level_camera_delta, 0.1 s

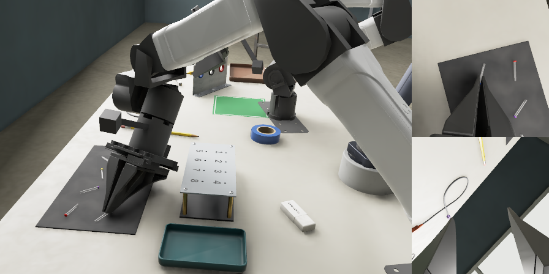R -14 229 838, -83 51 -22, -17 -61 -78, 75. L -124 334 450, -28 83 -47, -87 -2 48, 3. Camera 350, 2 43 90, 100 -5 0

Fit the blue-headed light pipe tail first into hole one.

L500500500501498501497
